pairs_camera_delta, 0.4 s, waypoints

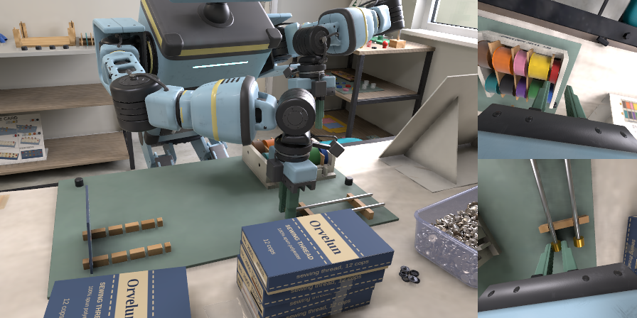R 98 102 777, -2 90 44, 34 42 -84, 17. L 189 -89 1001, 5 97 25, 93 -14 33, 30. Base. Camera 454, 2 -90 -44

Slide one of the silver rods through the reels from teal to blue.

R: position x=-10 y=-21 z=-10 grip=-17 | L: position x=+0 y=+0 z=+0 | base forward=+0 left=+0 turn_left=+0.0
